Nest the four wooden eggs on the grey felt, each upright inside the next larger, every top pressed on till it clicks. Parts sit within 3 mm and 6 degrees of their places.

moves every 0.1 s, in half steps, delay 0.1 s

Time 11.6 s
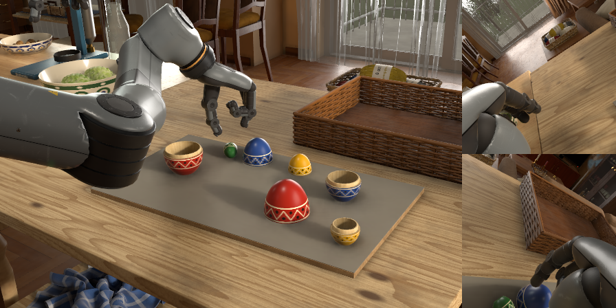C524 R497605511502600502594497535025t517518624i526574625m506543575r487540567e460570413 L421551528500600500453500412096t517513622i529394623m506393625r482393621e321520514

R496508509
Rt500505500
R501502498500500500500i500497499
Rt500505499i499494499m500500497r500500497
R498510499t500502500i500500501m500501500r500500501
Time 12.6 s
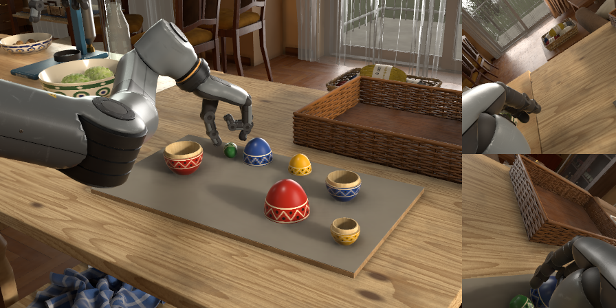C524 R496612514503600501598497520020t517521624i526572625m506544575r487540567e456573418 L421551528500600500453500412096t517513622i529394623m506393625r482393621e321520514

R497518501
R500510500
R500504500
hold
hold
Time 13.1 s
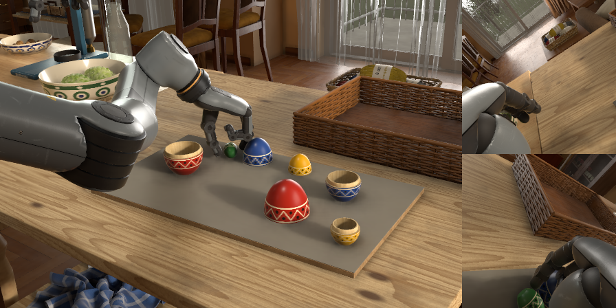C524 R496617514503600502598496520021t517521623i526572625m506544575r487540567e456574418 L421551528500600500453500412096t517513622i529394623m506393625r482393621e321520514

Rt500505500i499494500
Rt500511500i499489500
Rt500503500i500496499
Rt500507499i499493498m500500498r500500498
Rt501509498i499491497m500500497r500500497
Ri499492498m500500497r500500497
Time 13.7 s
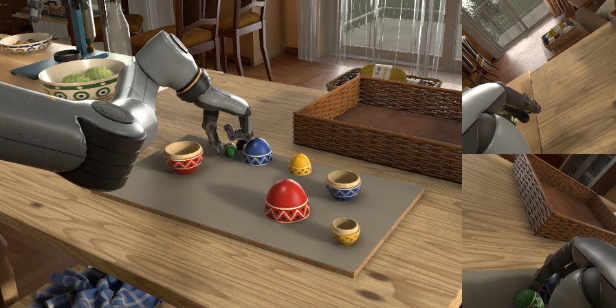C524 R496617514503600502598496520011t516526624i525565625m506544575r487540566e456574418 L421551528500600500453500412096t517513622i529394623m506393625r482393621e321520514

R500496500t502509498i500492498m500500497r500500497
R500488500t502509498m500500497r500500497
R501480498500496500500m500500497r500500497
R501476491500488500500m500500497r500500497
R502478478500480500500
